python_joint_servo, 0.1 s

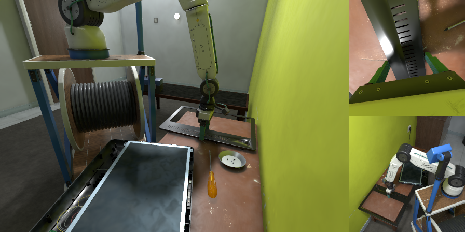R joints -53 68 97 -1 15 9, 580 424 23, 1 0 -100, 70 -71 0, 93. Camera 1162 20 426, -84 35 -42, 38 93 2
arm.servo_j([-0.922, 1.181, 1.689, -0.018, 0.268, 0.158])
arm.gripper.move(0.093)

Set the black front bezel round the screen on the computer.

arm.gripper.move(0.086)
